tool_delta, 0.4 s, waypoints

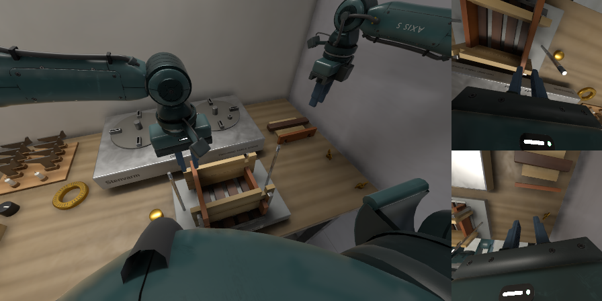R 276 290 467, 0 100 0, 79 0 61, 27. L -87 332 256, 0 100 0, -94 0 -35, 18. Base. Head -18 48. Camera 1317, 0 74 67, 100 0 0

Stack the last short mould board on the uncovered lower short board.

R519508520500500465500 L481578460500500465500
